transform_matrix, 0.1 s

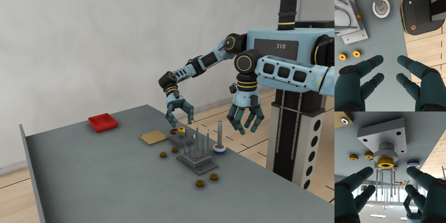R 458 -172 96, 21 76 -61, -96 26 0, 56, tips 19 -36 131, 19 36 131, -19 36 131, -19 -36 131. L 413 120 157, 0 0 -100, -96 27 0, 23, tips 18 19 131, 19 -19 131, -19 -19 131, -19 19 131. Base. Camera 1025 622 530, -49 -79 -37, -83 55 -6
right matrix: -0.163 -0.965 0.207 0.458 -0.592 0.264 0.762 -0.172 -0.789 0.002 -0.614 0.096; gripper: 0.056; thumb: 0.019 -0.036 0.131; index: 0.019 0.036 0.131; middle: -0.019 0.036 0.131; ring: -0.019 -0.036 0.131
left matrix: -0.267 -0.964 -0.001 0.413 -0.964 0.267 0.001 0.120 0.000 0.001 -1.000 0.157; gripper: 0.023; thumb: 0.018 0.019 0.131; index: 0.019 -0.019 0.131; middle: -0.019 -0.019 0.131; ring: -0.019 0.019 0.131
base: 0.000 0.000 0.000

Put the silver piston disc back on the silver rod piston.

right matrix: -0.159 -0.964 0.212 0.465 -0.594 0.265 0.759 -0.186 -0.788 -0.005 -0.615 0.088
left matrix: -0.267 -0.964 -0.001 0.413 -0.964 0.267 0.001 0.120 -0.001 0.001 -1.000 0.157
